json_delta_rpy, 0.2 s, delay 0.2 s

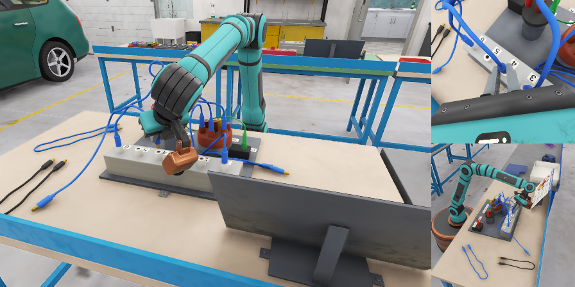R 774 -137 149, -38 -52 -76, -81 59 0, 14. Base. Camera 1303 219 485, -81 -29 -50, -34 94 0

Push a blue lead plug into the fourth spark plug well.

{"arm": {"position": {"x": 0.2, "y": 0.5, "z": -8.0}, "grip": 0.00}}
